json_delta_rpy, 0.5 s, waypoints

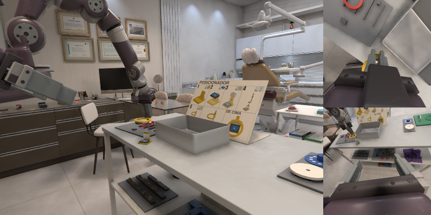R 336 -65 291, 40 77 -50, 87 -48 -4, 94. L 356 513 127, 10 36 -93, 97 -26 0, 13. Base. Camera 597 -381 320, -19 97 -17, 98 18 -4

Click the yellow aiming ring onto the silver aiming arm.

{"right": {"position": {"x": 0.1, "y": 0.2, "z": -0.2}, "rotation": {"roll": 0.0, "pitch": -0.1, "yaw": 0.0}}, "left": {"position": {"x": 0.1, "y": -0.1, "z": -0.4}, "grip": 0.36}}
